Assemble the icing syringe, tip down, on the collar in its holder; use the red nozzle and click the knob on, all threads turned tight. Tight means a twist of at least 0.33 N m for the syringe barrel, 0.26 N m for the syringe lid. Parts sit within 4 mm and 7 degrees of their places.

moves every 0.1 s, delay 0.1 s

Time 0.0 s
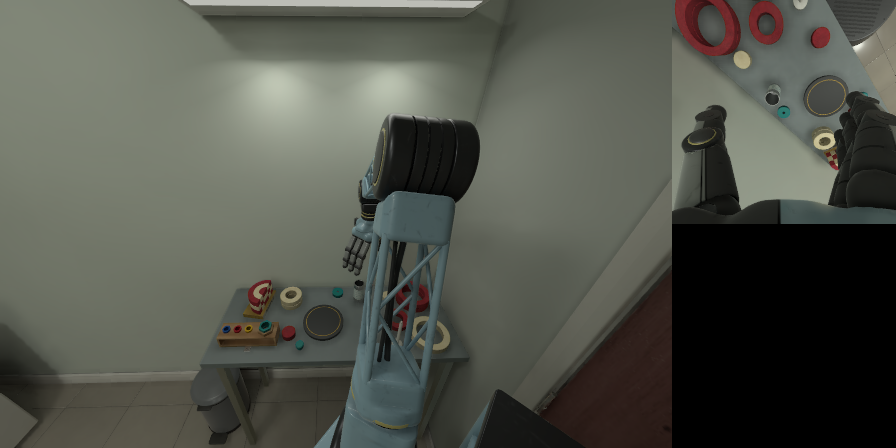C528 R530635435500600501429500429152t500408676i530590678m500590678r470590678e528517330

hold
Ri500503499r500503499
Ri500513494r500513494
Ri500520490r500520490
Ri500528483r500528483
Ri500522485r500522485
Ri500512491r500512491
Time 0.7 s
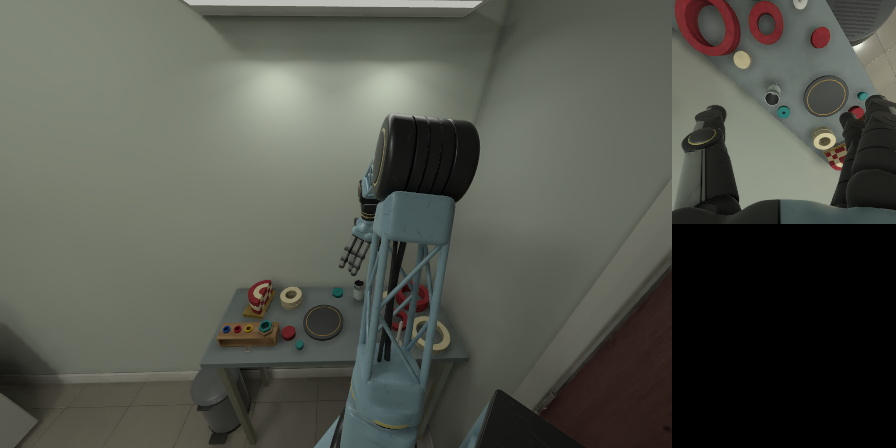C528 R530635435500600500429500429152t500407676i530615665m500590678r470615665e528517330

Ri500506495r500506495
Ri500503497r500503497
hold
R496501499500499500500t500504500i500502498m500497500r500502498
R489502497500498500500t500507500m500493500
R476504494500495500500t500510500m500490500
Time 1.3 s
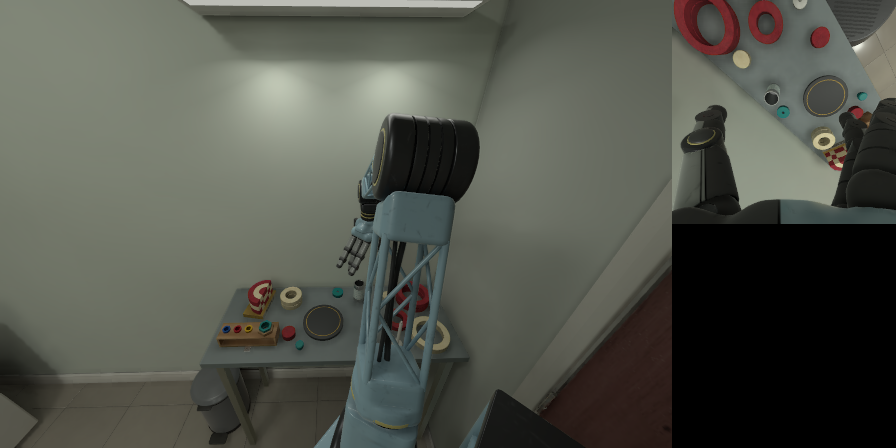C528 R529636435500600500430500428152t500410676i530621660m500588678r470621660e528517330

R462507490500493500500t500510500m500490500
R451509487500491500500t500510499m500490499
R444511485500489500500t500508499m500490499
R442511485500488500500t500507499m500490499
R442511485500488500500t500506500m500490500
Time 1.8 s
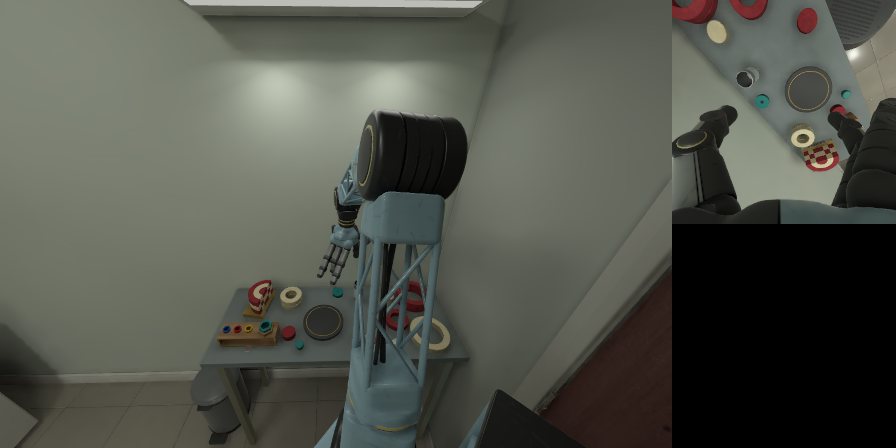C528 R506640429500600500442501419124t500424676i530622660m500571678r470622660e523516328

R441511485500488500500t500507500m500489500
R441511485500489501500t500508500m500488500
R441512485499489501500t500508500m500488500
R442512484499488501500t500509500m500488500
R442511485500488501500t500509500m500489498
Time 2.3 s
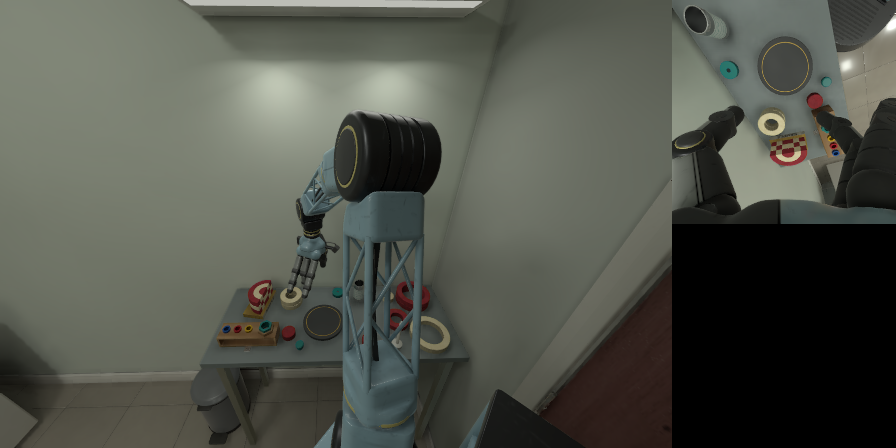C528 R478646422500600500458500409100t500433676i530622660m500556678r470622660e516516330

R442511485500488500500t500509500m500489492
R441512485500489500500t500509500m500489488
R441512485500489501500t500509500m500489485
R442511485500488501500t500509500m500495492
R443511485500488501500t500510496m500496495
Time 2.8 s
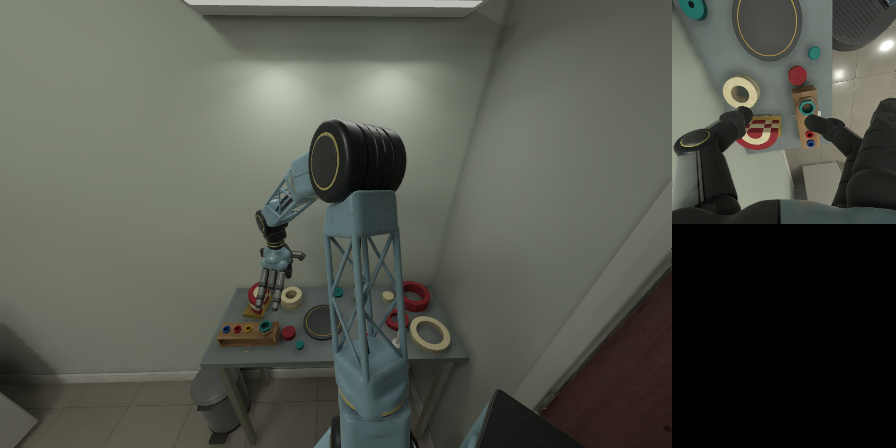C528 R445652413500600500480500402066t500446676i530622660m500536663r470622660e507519337

R448511487500490501500t500511491m500497498
R456509488500492500500t500511486
R468505491500494500500t500511485m500498499
R479504494500495501500t500508492m500498499
R490502498t500504502i500501499m500490497r500501499
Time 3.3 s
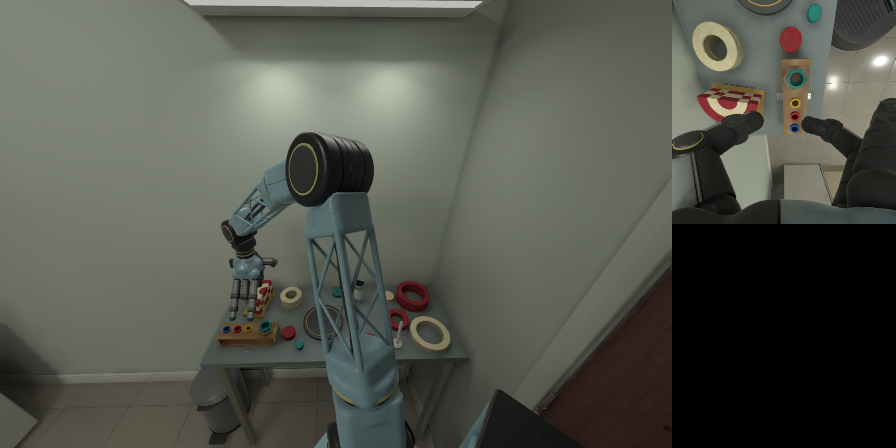C528 R422657407501600500496500400045t500463661i530622660m500532660r470622660e497524345

R497500499t500495505i500503497m500499500r500503497
Rt500498498m500502501
R500500500t500501495
Rt500503497i500502498m500496498r500502498
Rt500507498i500499501m500486494r500499501
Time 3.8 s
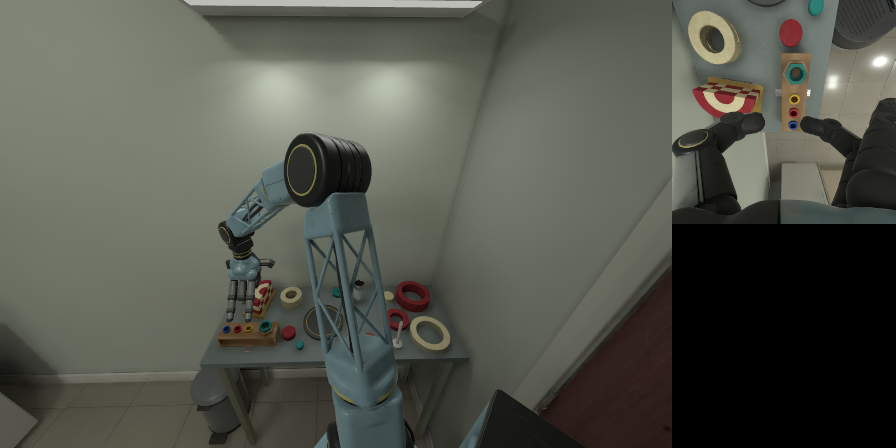C528 R420657406500600500497500400043t500464659i530621660m500531660r470621660e496525345

Rt500501499i500504496m500501500r500504496
Rt500500499
hold
Ri500505496r500505496
hold
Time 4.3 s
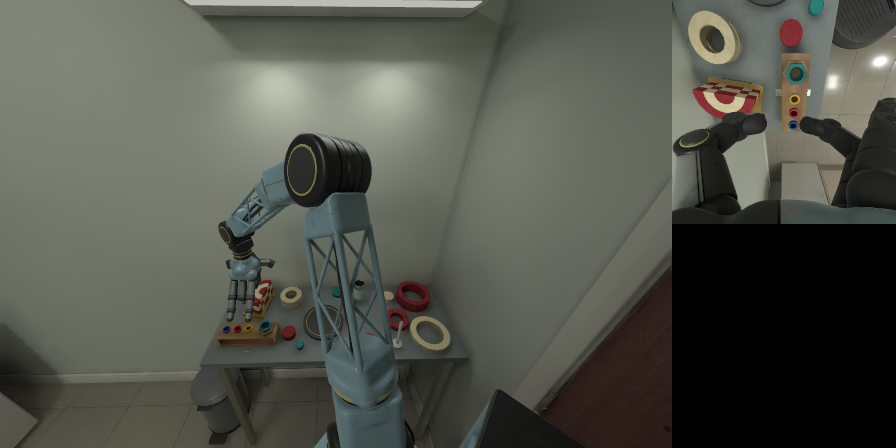C528 R420657406500600500497500400040t500466658i530621661m500530659r470621661e496525345

R498503499
R494508498i500501499r500501499
R487518495500499500500
R479528491
R473536489500499500500
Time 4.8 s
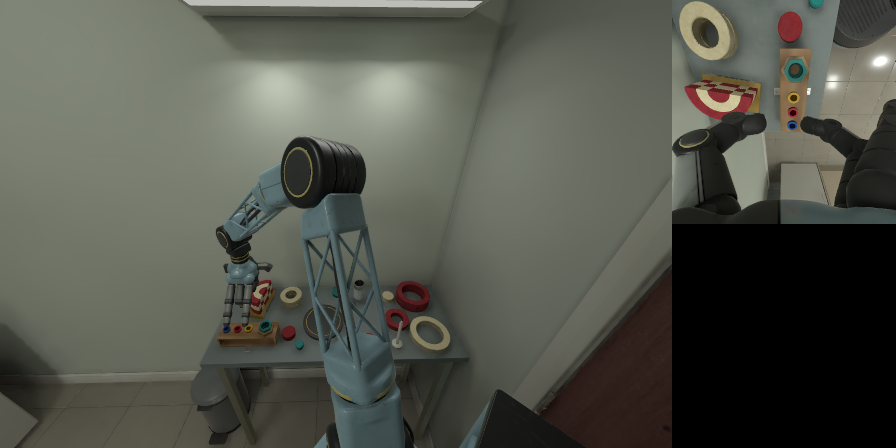C528 R416662405500600500498500400041t500466658i530625657m500531660r470625657e494526348

R470541488500499500500
R472539489
R476534490501499500500
R484524492501499500500
R490516495
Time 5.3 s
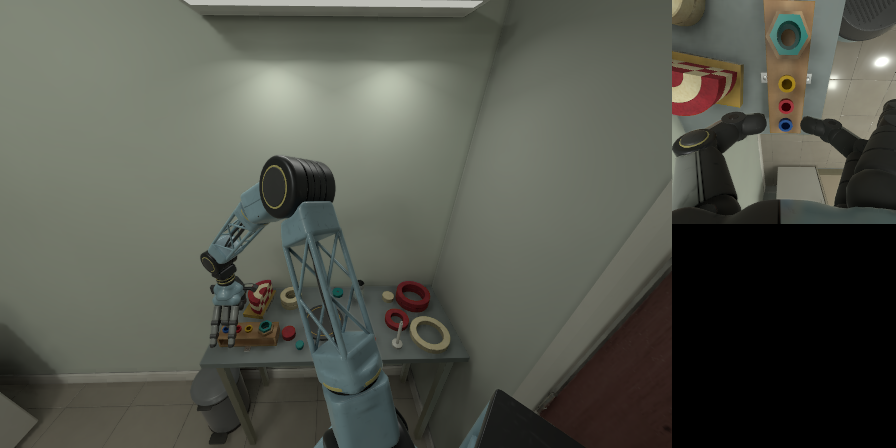C528 R403681399501600500499500400042t500466658i530625657m500531660r470625657e481536357

R496508498
hold
hold
R500500500
hold
hold
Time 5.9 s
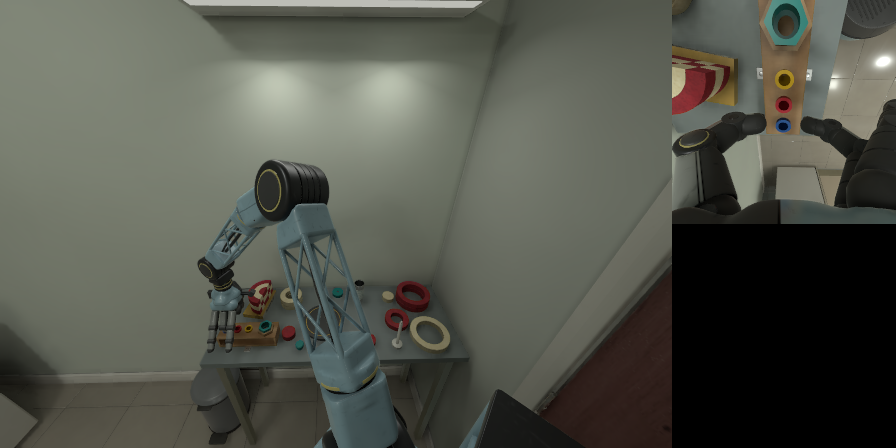C528 R401685399500600500500500400042t500466658i530625657m500531660r470625657e478538359

hold
R500507499
R499516499
R499526499
R499529499t500503500m500499500
R500523499t500506500m500495500
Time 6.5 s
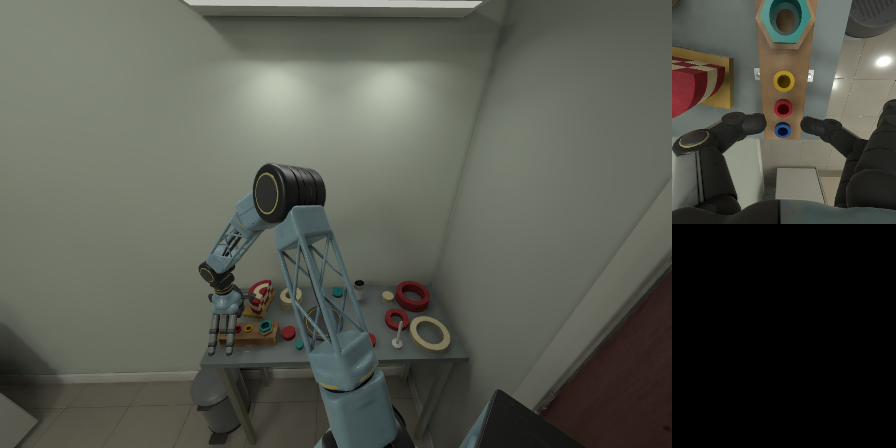C528 R401691398500600500499500400042t500466658i530625657m500531660r470625657e475541361

R500514500
R500506500500500501500t500505500m500495500
Rm500495500
Rt500503500m500496500
Rm500496500
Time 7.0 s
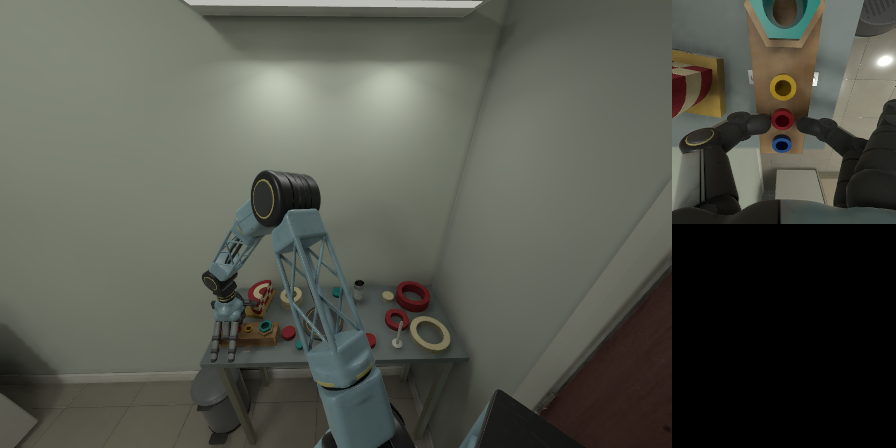C528 R401698398500600500500500400030t500472658i530625657m500525660r470625657e473545364

Rt500503500m500496500
Rt500504500m500496501
Rt500504500m500496501
Rt500500499m500499500
Rt500501498i500498502m500497498r500498502
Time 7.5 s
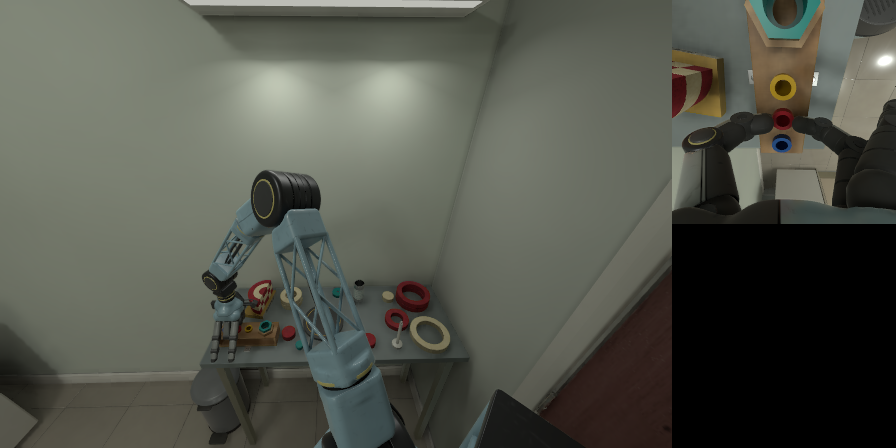C528 R400698398500600500500500400022t500475659i530625657m500520661r470625657e473545364

Rt500503497i500494505m500494496r500494505
Rt500503498i500493506m500495497r500493506
Rt500504498i500493506m500494497r500493506
R500499500t500505498i500492506m500493497r500492506
R500494500i500492506m500492497r500492506
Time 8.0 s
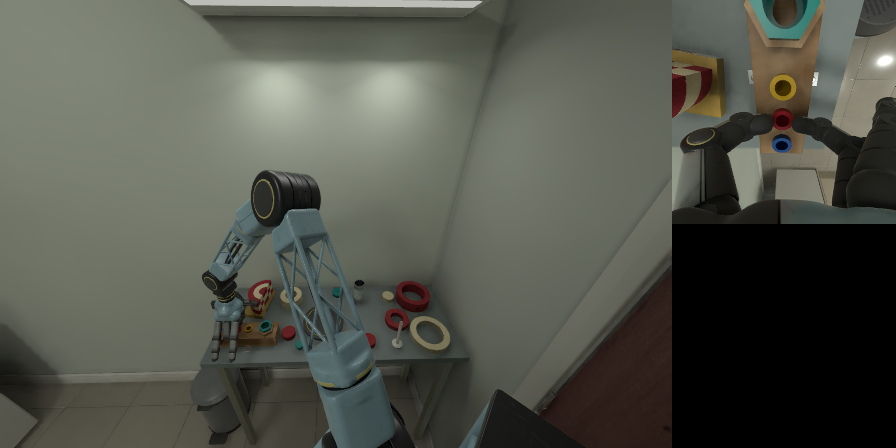C528 R400698398500600500500500400022t500474658i530619662m500520660r470619662e473545364

R500486500t500506498i500493505r500493505
R501473500i500492505r500492505
R504463500
R512463500i500494504r500494504
R523470500i500494503r500494503
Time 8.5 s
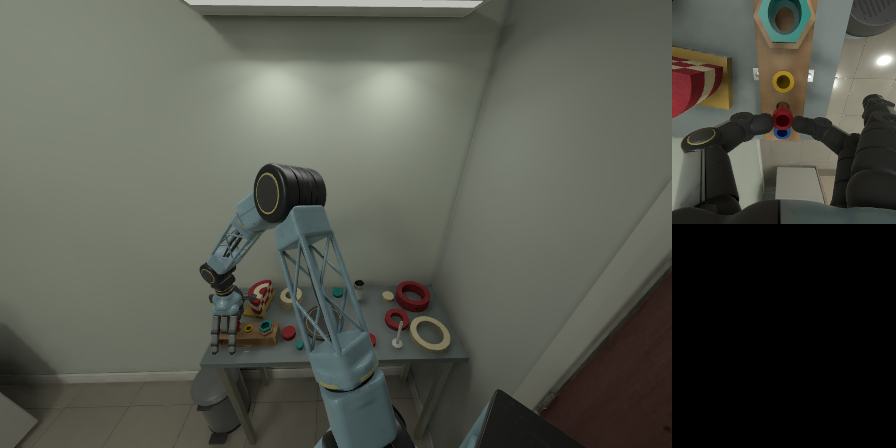C528 R401690398500600500500500400022t500475658i530608670m500520660r470608670e477539360

R537480501
R548488501
R548494500i500496502r500496502
R541497500i500495502r500495502
R528500500
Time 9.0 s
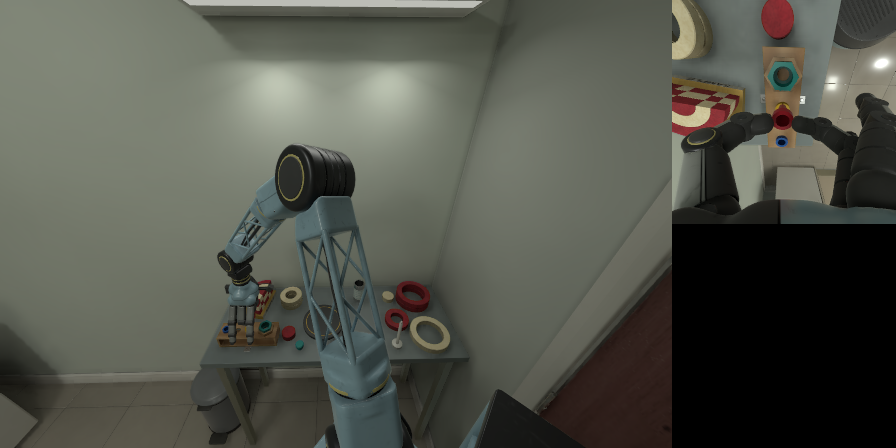C528 R420678398499600500500500400022t500475658i530600674m500520660r470600674e491530352

R517501500
R507501500i500498501r500498501
hold
hold
hold
